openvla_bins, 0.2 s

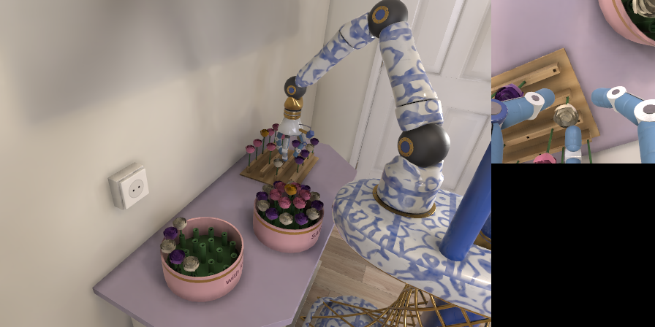R 156 -36 1155, -3 86 51, -99 5 -15, 43, tips 0 -30 146, 26 15 147, -26 15 147. Base. Camera 725, 3 -86 -52

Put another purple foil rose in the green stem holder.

151 121 158 129 114 120 78 128 128 128 128 128 128 128 128 128 128 128 128
